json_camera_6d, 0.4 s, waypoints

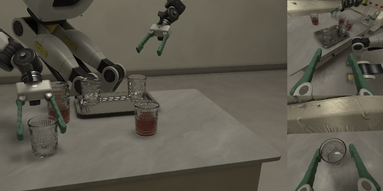R -284 99 889, 33 81 -49, -90 12 -41, 100. L 25 -213 1492, -43 76 -49, -87 -19 46, 96. Camera 468, 2 -94 -34
{"right": {"position": [-0.284, 0.099, 0.889], "rotation": [0.274, -0.575, -0.771, -0.903, 0.122, -0.412], "gripper": 0.100}, "left": {"position": [0.025, -0.213, 1.492], "rotation": [-0.260, -0.623, -0.738, -0.866, -0.187, 0.463], "gripper": 0.096}}

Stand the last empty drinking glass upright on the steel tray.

{"right": {"position": [-0.282, 0.104, 0.888], "rotation": [0.272, -0.569, -0.776, -0.904, 0.127, -0.409], "gripper": 0.059}, "left": {"position": [0.025, -0.212, 1.492], "rotation": [-0.260, -0.623, -0.738, -0.866, -0.187, 0.463], "gripper": 0.096}}
